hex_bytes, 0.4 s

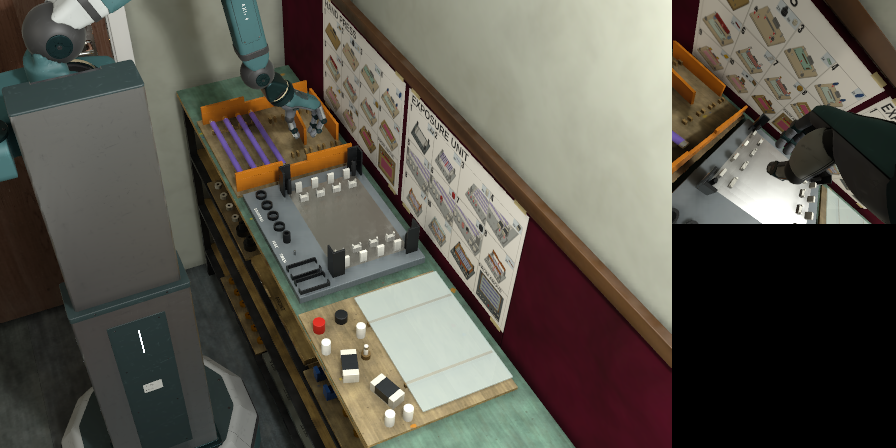R -75 1167 1580, 0 100 0, 91 0 41, 23, tips 15 28 125, 21 66 125, 4 66 125. Base. Camera 2225, 0 68 73, 100 0 0

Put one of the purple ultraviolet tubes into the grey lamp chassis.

7FE800800800800800C3C800800800800800800800800800B3F80A826
